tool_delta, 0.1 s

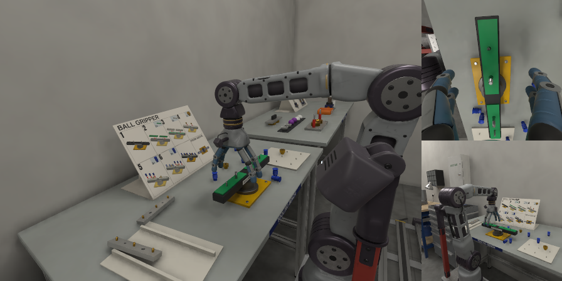R 56 320 653, 1 100 0, -78 0 62, 126, tips 19 -74 147, 18 74 146, -18 74 146, -18 -74 146. Base. Camera 424, -2 30 95, 100 8 0

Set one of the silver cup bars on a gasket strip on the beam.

R513510473496502497489t500510500i500491500m500490500r500509500 B500500500
